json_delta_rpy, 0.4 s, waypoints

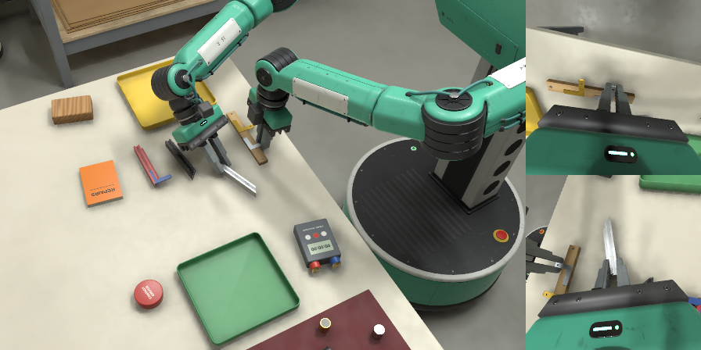R 736 -86 19, -19 62 -76, 95 30 1, 12. L 621 -100 20, 11 -2 -99, 5 100 -1, 9. Camera 1124 644 1036, -35 -51 -79, -85 53 3

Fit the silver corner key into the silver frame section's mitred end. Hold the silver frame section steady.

{"right": {"position": {"x": 1.0, "y": 0.4, "z": -1.3}, "grip": 0.00}, "left": {"position": {"x": 1.0, "y": 3.2, "z": 11.9}, "grip": 0.00}}
